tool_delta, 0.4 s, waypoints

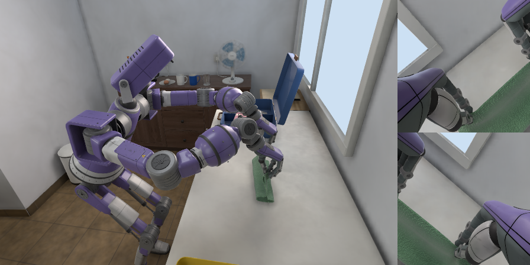R 222 568 679, -2 100 1, 100 2 -4, 0, tips 16 36 125, 22 50 126, 4 49 125, -13 48 122. L 251 568 843, -3 100 1, -95 -3 32, 0, tips 17 -38 124, 22 -52 126, 4 -40 121, -13 -47 122. Base. Camera 690, -4 49 87, 100 7 0

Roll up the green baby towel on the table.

R500492495501501500500t504538480i497477488m501490494r500500500 L501508494499500500500t503464481i495526487m501501499r500499500 B500500500
